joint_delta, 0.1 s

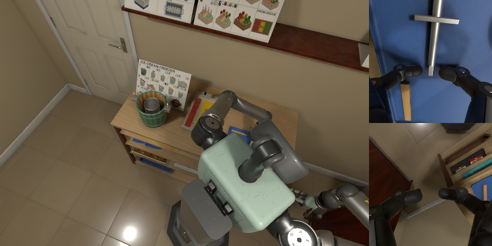R joints 111 56 -125 133 -69 -4 68, 376 -265 221, -1 0 -100, -9 100 0, 22, tips 0 -20 128, 23 103 129, 0 19 130, -23 102 130. L joints 66 31 -98 73 -64 -17 166, 548 210 8, 4 3 -100, -81 -58 -5, 21, tips 0 21 129, 23 -103 129, 0 -18 131, -23 -103 129. Torso joints 921. Base. Camera -261 -51 1327, 32 42 -85, 82 -57 3

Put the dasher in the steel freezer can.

R500500500500500500500499t500500500i500500500m500500500r500501499 L496497499491506500494501t500500500i500500500m500500500r500500500 B500500500
